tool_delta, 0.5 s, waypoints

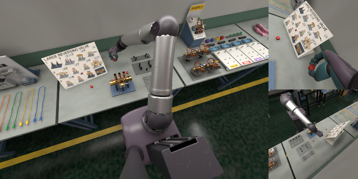R -171 643 626, 0 100 0, -89 0 45, 14, tips 16 32 124, 24 61 126, 7 63 125, -10 43 56, -22 42 51. Base. Camera 823, 0 89 46, 100 0 0

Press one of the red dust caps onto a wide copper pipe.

R547433413500500518486t505533485i496480492m499485493r500499500l501500500 B500500500
